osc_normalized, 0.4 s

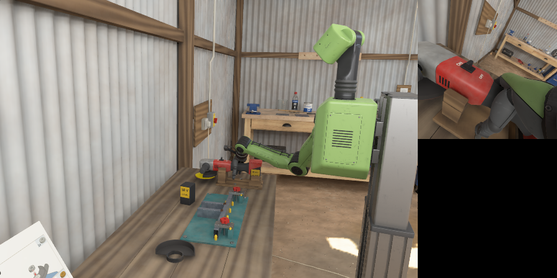R 543 -492 852, 16 2 -99, 21 -98 1, 70, tips 15 4 124, 21 89 125, 4 89 125, -12 90 122. Base. Camera 70 1144 1405, 35 -91 -21, -93 -36 2

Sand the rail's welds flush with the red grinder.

[0.002, -0.002, 0.000, 0.003, 0.003, 0.005, -0.46, 0.000, 0.000, 0.000, 0.000, 0.000, 0.000, 0.000, 0.000, 0.000, 0.000, 0.000, 0.000, 0.000, 0.000, 0.000]
